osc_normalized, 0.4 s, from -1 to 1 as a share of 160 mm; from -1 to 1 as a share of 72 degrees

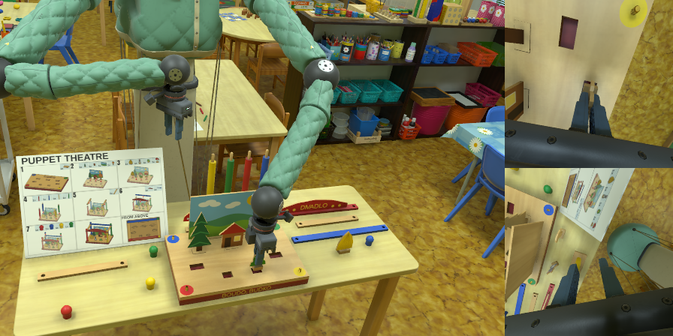R 543 -110 318, 0 0 -100, -84 -54 0, 32. L 905 67 78, 0 0 -100, 100 -4 0, 5. Camera 1790 -391 1006, -77 35 -53, 35 93 11

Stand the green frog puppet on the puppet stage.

[0.000, 0.000, 0.000, 0.000, 0.000, 0.000, 0.43, -0.004, 0.000, -0.069, 0.000, 0.000, 0.000, 1.00]
